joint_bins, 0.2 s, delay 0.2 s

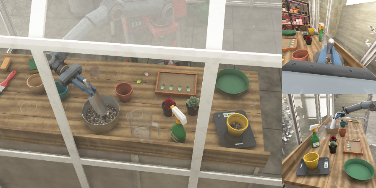R joints 70 58 50 75 97 69, 561 -602 186, 83 51 -21, 52 -85 1, 17. Torso joints 567. Camera 1729 -769 1522, -60 22 -77, 38 92 -4

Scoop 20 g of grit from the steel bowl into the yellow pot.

118 98 155 100 94 123 0 128
